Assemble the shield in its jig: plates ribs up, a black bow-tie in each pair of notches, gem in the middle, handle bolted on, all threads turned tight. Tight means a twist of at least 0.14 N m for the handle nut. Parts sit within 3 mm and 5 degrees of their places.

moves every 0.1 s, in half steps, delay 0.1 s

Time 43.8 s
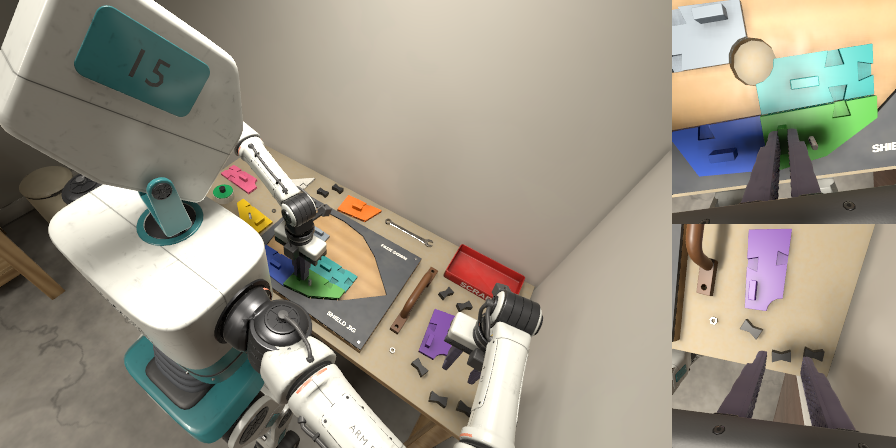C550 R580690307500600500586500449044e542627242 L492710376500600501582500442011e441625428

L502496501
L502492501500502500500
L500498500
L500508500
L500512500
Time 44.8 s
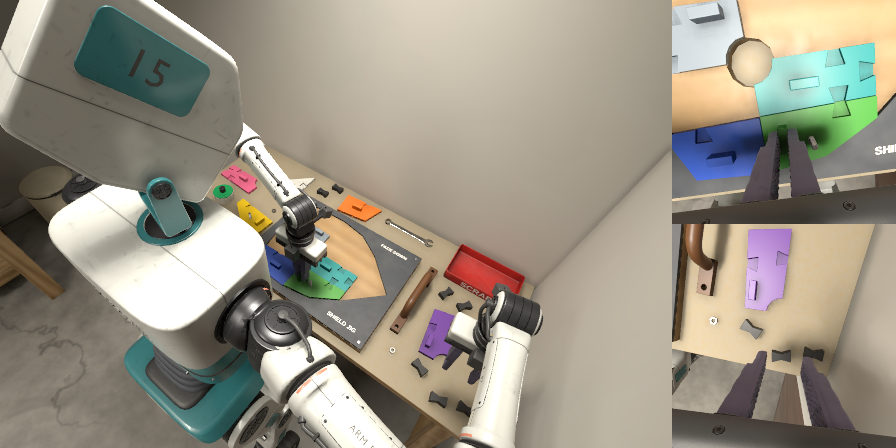C550 R580690307500600500586500449044e542627242 L492712376500600501581501442011e442626428

hold
hold
L500502500500498500513
hold
hold
hold
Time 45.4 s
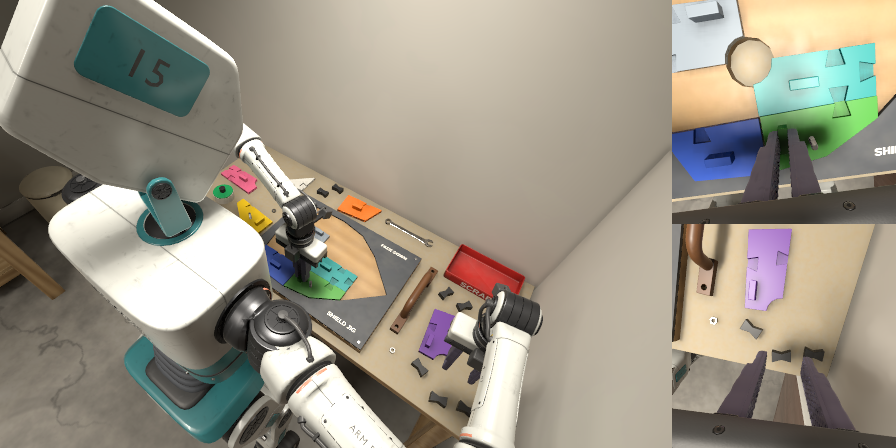C550 R580690307500600500586500449044e542627242 L492713376500600501582500442021e442627428

R500500503500500500484 L500496500
R498508516 L498482499
R495518534 L499460502
R491534563 L494428505
R487548588 L484404515e472442511
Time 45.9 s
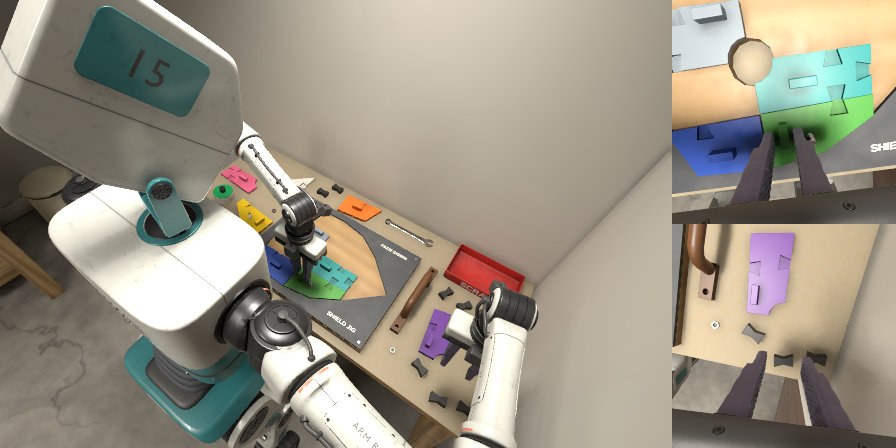C550 R580692310500600500586500449044e545627244 L492709376500600501582500442024e441625428

R484556595 L458414536
R487554588 L430440557499498502500
R491546563 L412470571
R492534537 L405490577499498502500e386496549
R496518515 L403498577502496501500
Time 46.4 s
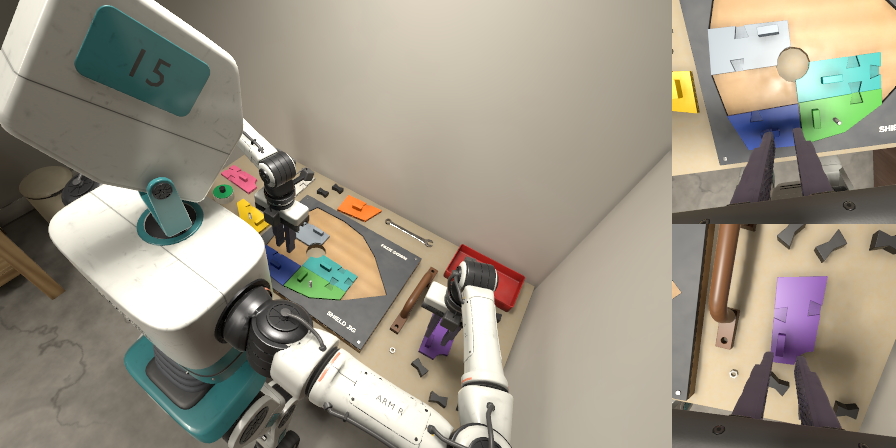C550 R577706332500600499586500449028e557634260 L478690387500600500582500443024e423615438

L403502577
L403504580500498503500
L403502580499496502500e361516506
L401502579e357516491
L401502579500498503500e361520479
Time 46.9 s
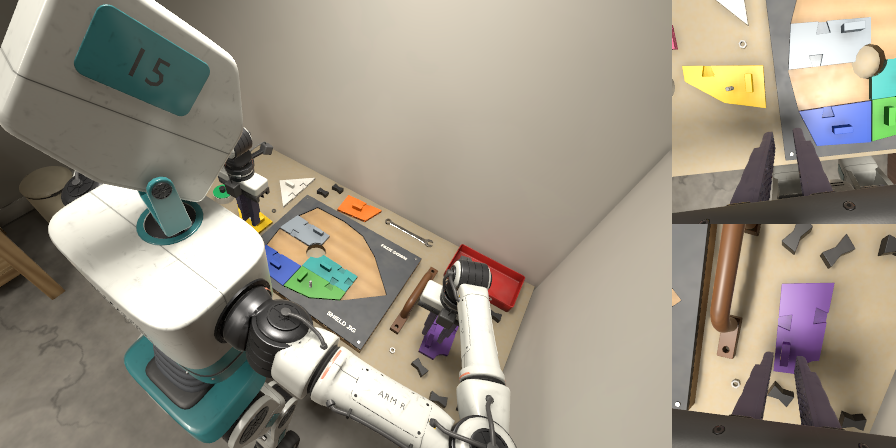C550 R576708334500600500586500449028e558634262 L453690408501600500584499446024e387617445

L403502580500498503500
L406500579500496503500
L405500577
L412502571502498501500
L434502555502498501500
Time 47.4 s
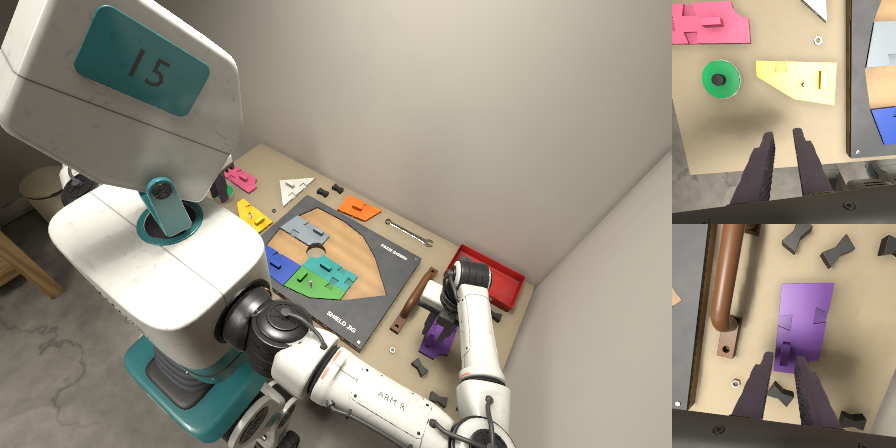C550 R576708334500600500586500449028e558634261 L427690429500600500585499448024e351625435

L457502538
L478500519
hold
hold
hold
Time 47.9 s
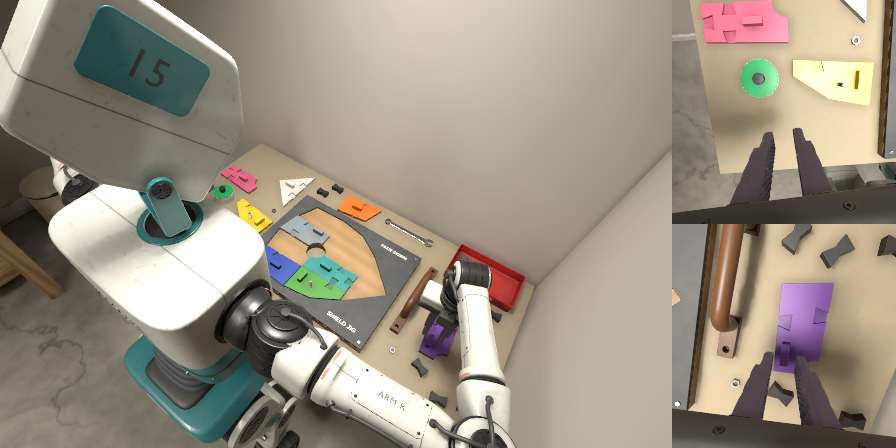C550 R576708334500600500586500449028e558634261 L416690438500600500586500449024e341628428

R501522498
R501544498
R501550498
R502542501
R500526500
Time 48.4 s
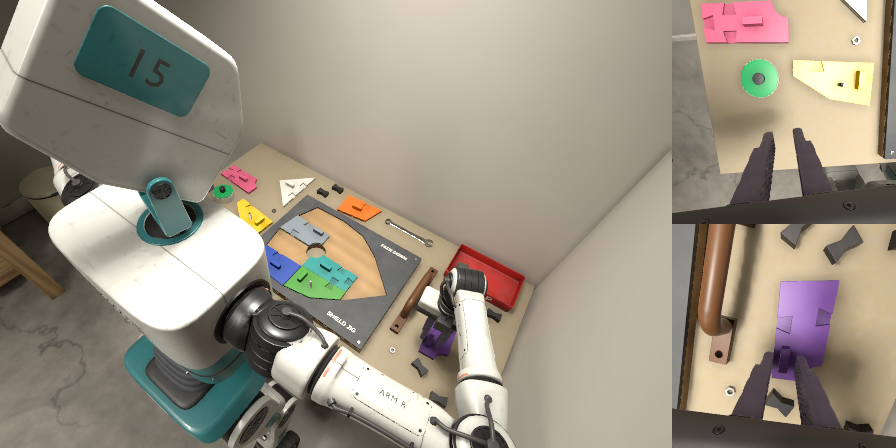C550 R576715334500600499586500449028e558635262 L416690438500600500586500449024e342628428

hold
hold
R500498500500498500472
hold
hold
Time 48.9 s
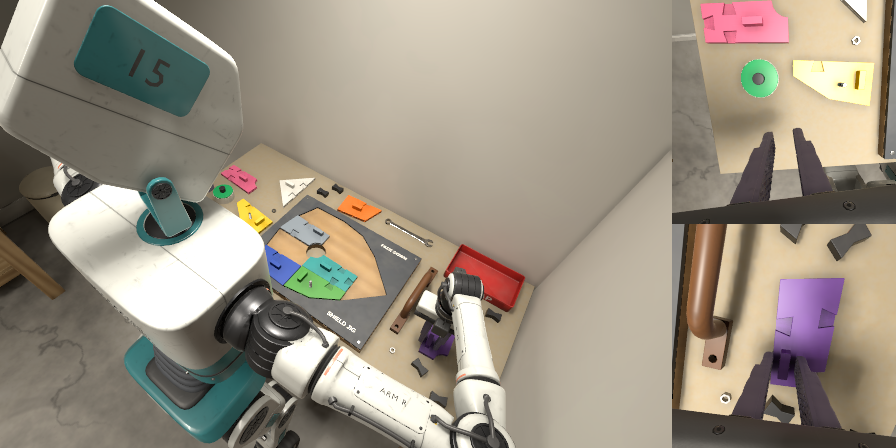C550 R576719334500600500586500450028e558636262 L416690438500600500586500449024e342628428

hold
hold
hold
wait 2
R500478500
R499452502
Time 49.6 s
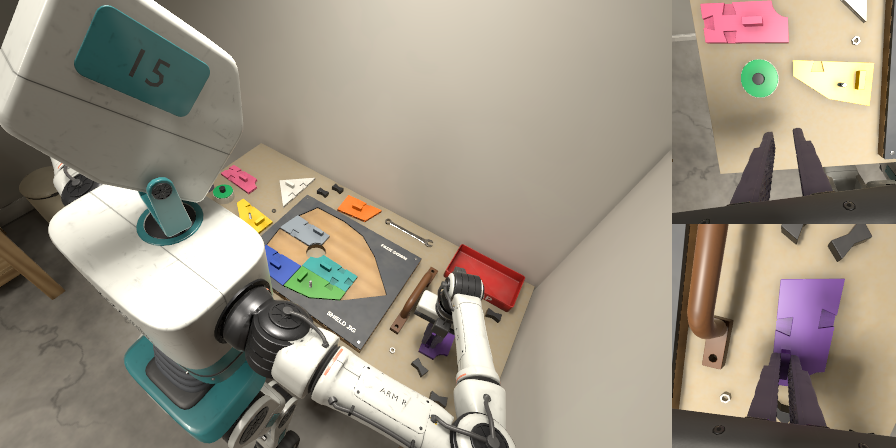C550 R576718334500600500587500450011e558636263 L416690438500600500586500449024e342628428

R491416508502496501500
R478396516500490500500
R445412537500474500500
R411444559500458500500
R395474571499450502500e533510570
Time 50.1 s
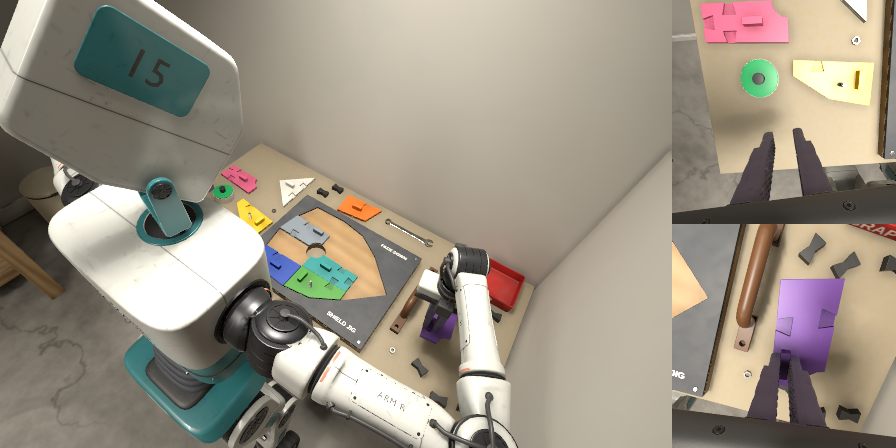C550 R570698338500600500591500459011e559634263 L416690437500600500586500449024e342628428

R391492576499448502500
R390500577500448500500
R388502576500448500500
R388500576502448501500
R387500575500448503500e503512632
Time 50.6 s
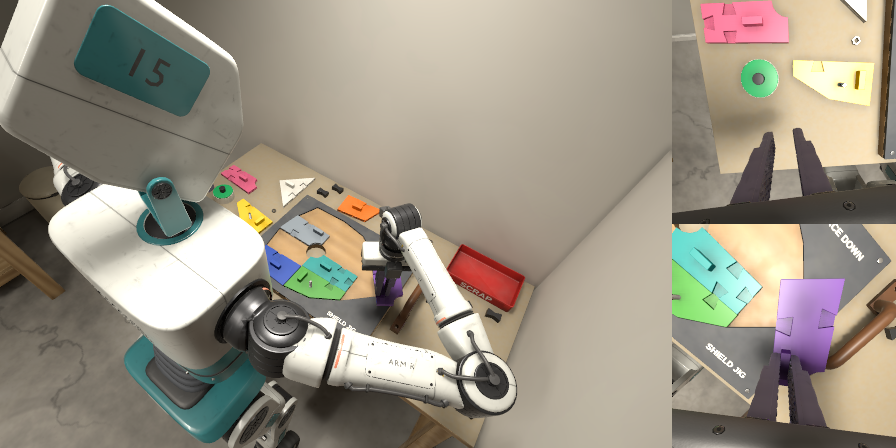C550 R541695358501600499600499506011e567639289 L416690438500600500586500449024e342628428

R388500573500448503500e490504637
R388498576502448501500
R388498576502448501500
R388502576502448501500e450486630
R392508574502448501500e441480619
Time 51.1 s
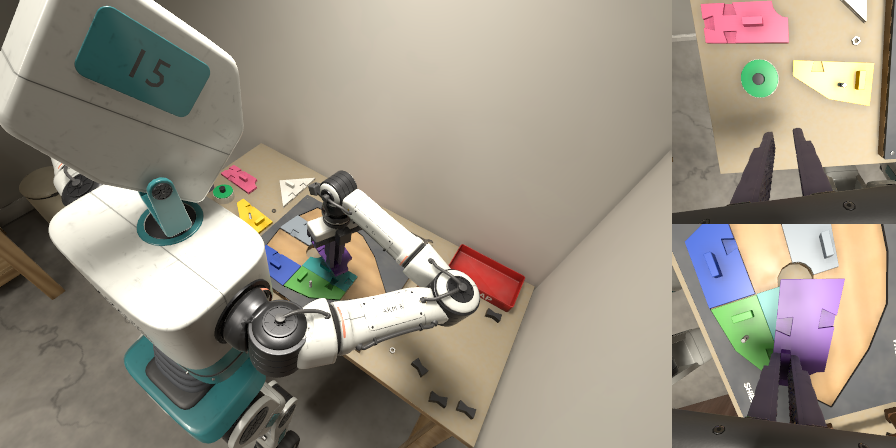C550 R510694378501600499585500553011e562641327 L416690438500600500586500449024e342628428

R400518570502452501500e440492600
R423542553503464502500
R449564534503476502500
R475566516502488501500
R492552507 L500500500
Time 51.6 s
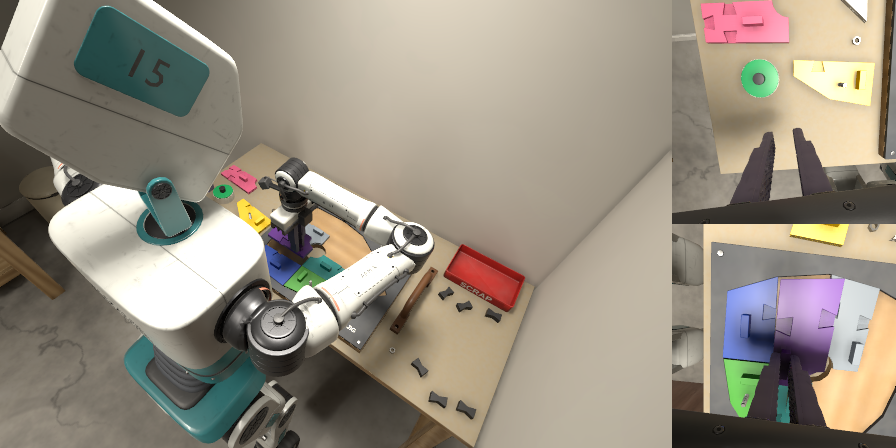C550 R487703394501600499559500581011e548642351 L416690438500600500586500449024e342628428

R500528503502500501500
hold
R501500498
hold
R500500500
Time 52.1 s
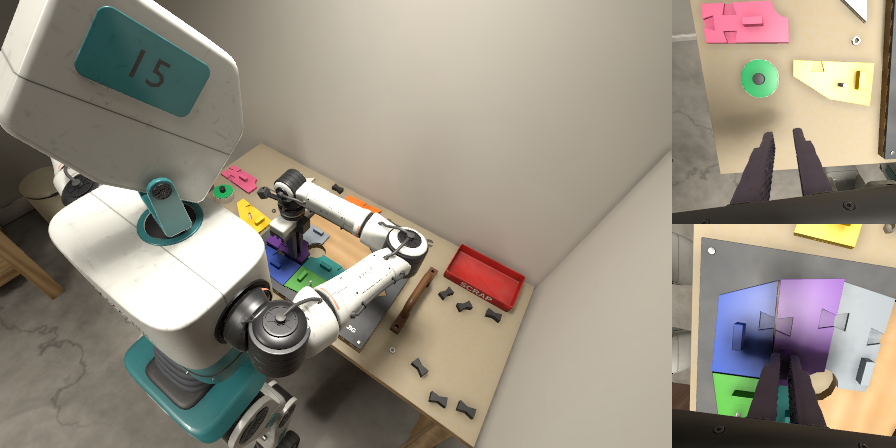C550 R486710394501600500558500582011e547645351 L416690438500600500586500449024e342628428

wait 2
R501502498
R500506497
R498510499
R500510500
R500510500
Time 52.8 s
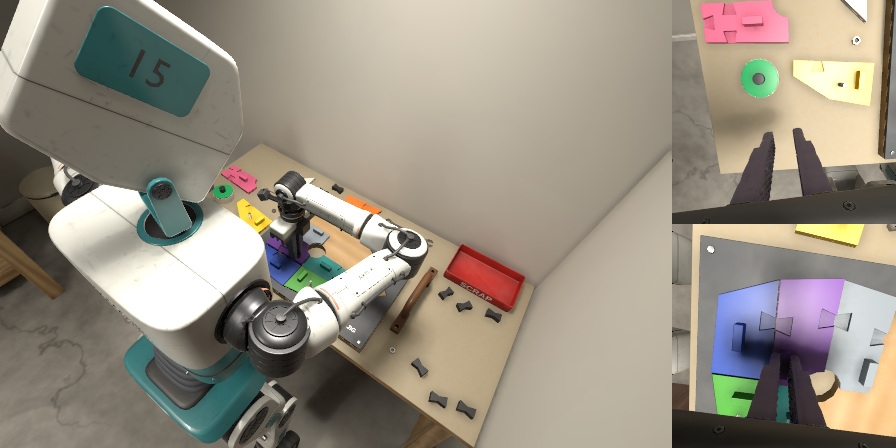C550 R486712394501600500558500582011e547646351 L416690438500600500586500449024e342628428

R500508500
R498506499500498500500
R498504499
R498504499
R500504500
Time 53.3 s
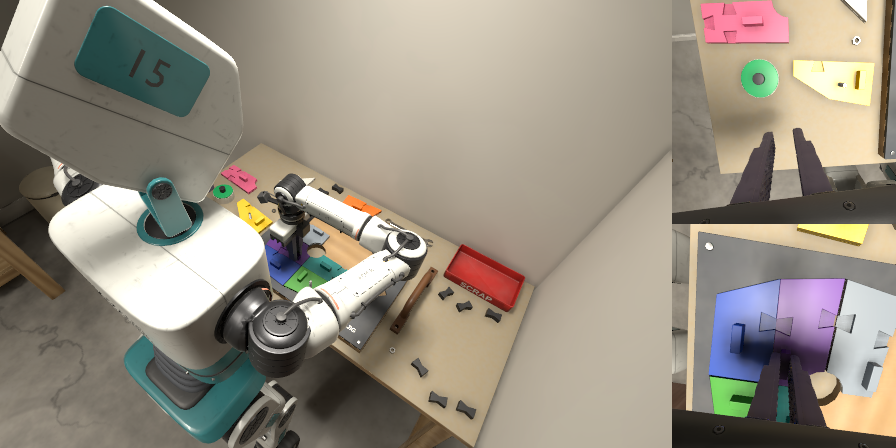C550 R486714394501600500557500582011e547647351 L416690438500600500586500449024e342628428

hold
hold
R500502500500500500513
hold
hold
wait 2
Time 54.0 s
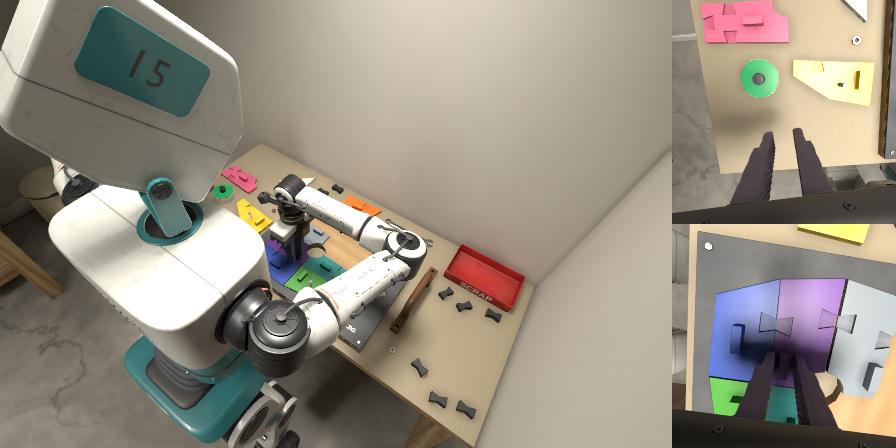C550 R486714394501600500557500582024e547647351 L416690438500600500586500449024e342628428

hold
R500490500
R500472500
R514458515500486500500
R539454542500458500500
R561462565500434500524
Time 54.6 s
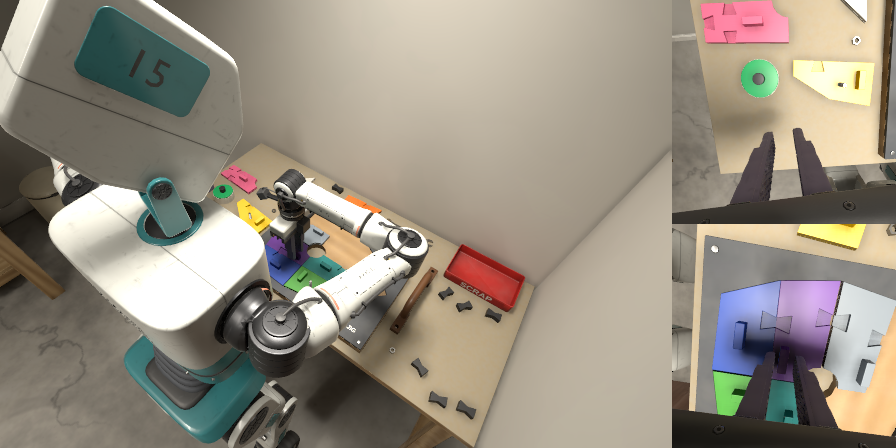C550 R487709395501600500554500584024e547645351 L416690438500600500586500449024e342628428

R576482582500418500500
R580496590500412500500
R580500590500412500500
R578500586502412501500
R577500585503414500500
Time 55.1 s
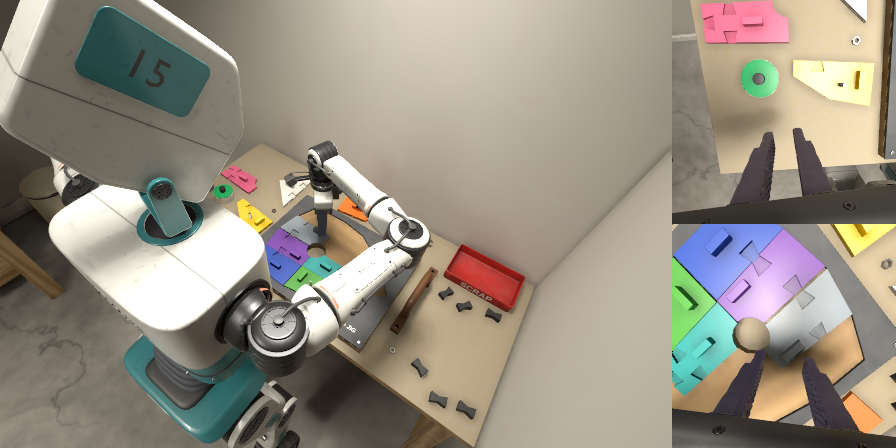C550 R506704416500600499484501599048e546639353 L416690438500600500586500449024e342628428

R573502582503418500500
R567506575501424498500
R561510568501432498500
R548516553502446497500
R532522534502464497500
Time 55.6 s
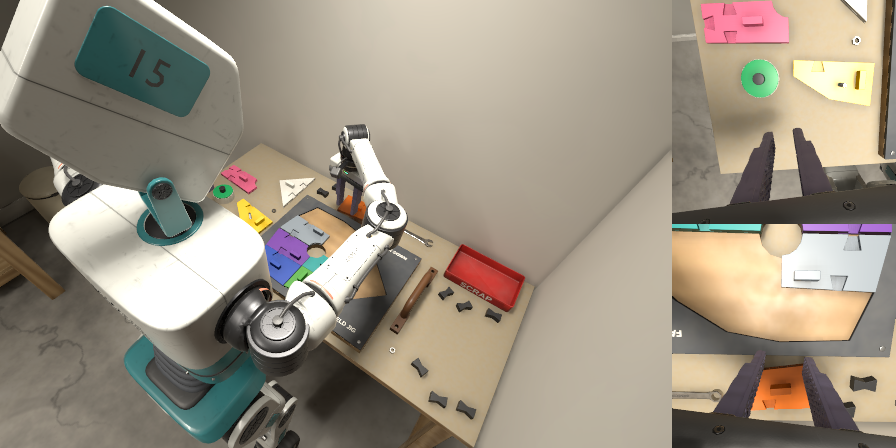C550 R525705437499600499422500563048e535637363 L416690438500600500586500449024e342628428

R517520518501482498500
hold
hold
R499500502501500498500
hold
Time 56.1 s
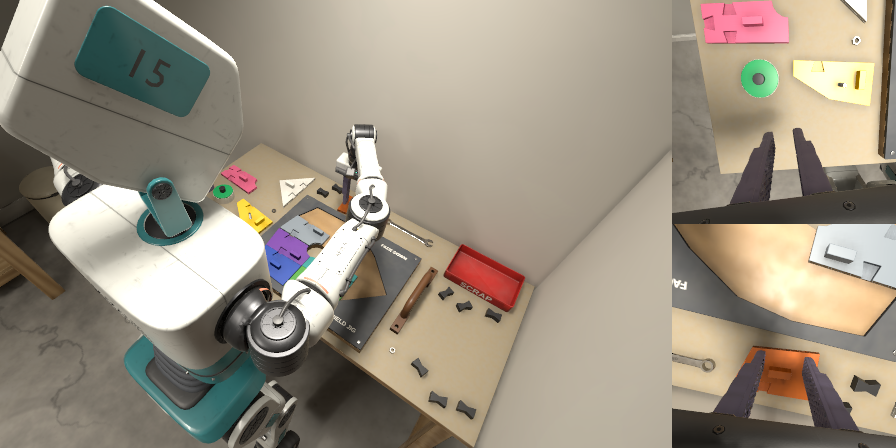C550 R530708442500600499413500549048e528638367 L416690438500600500586500449024e342628428

B505500500
B515500500
B522500500
B520500500
hold
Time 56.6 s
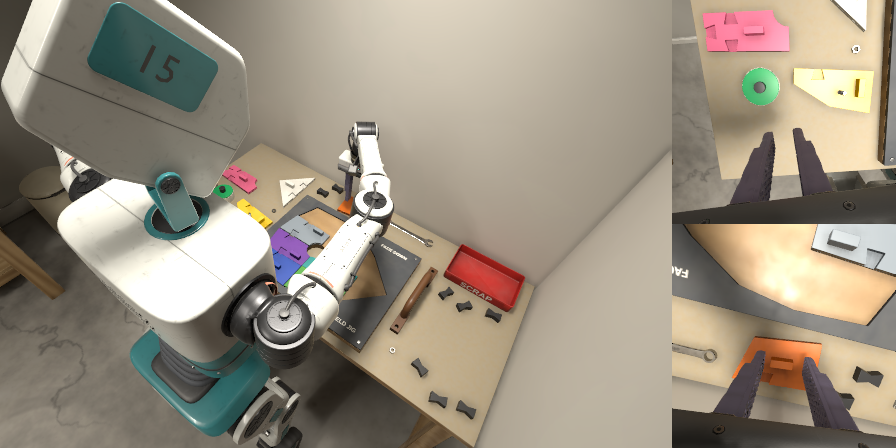C550 R533708446500600500413500549048e532638371 L419690442500600500586500449024e345628432

hold
hold
R500500500
hold
hold
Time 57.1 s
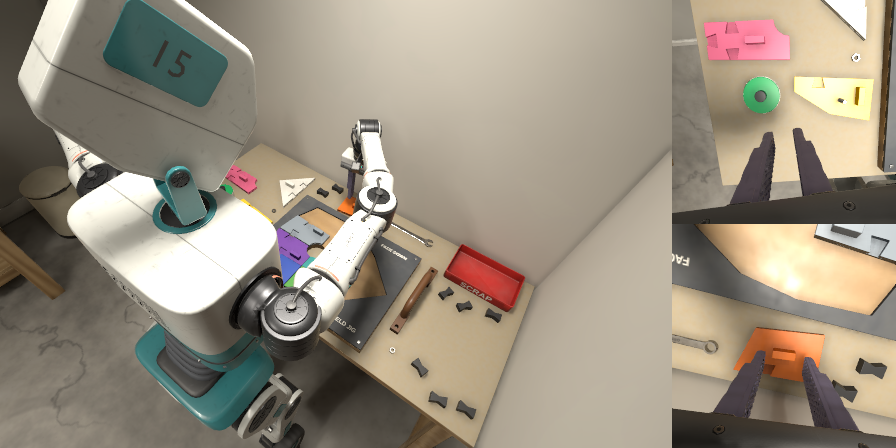C550 R534708448500600500413500549048e533638373 L420690444500600500586500449024e346628434

hold
R500522500
R500544500
R500550500
R502542501
